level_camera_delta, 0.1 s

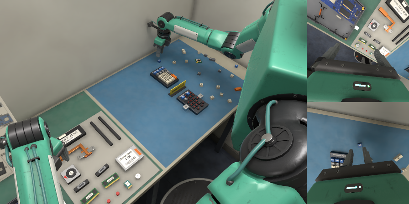R 86 873 1117, -7 100 3, 46 1 89, 30. L -251 686 298, 0 100 0, 39 0 92, 110. Base. Camera 943, 4 76 65, 100 -6 0

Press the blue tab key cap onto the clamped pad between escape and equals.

R496520512501499500500 L500500500500500500500 B500500500
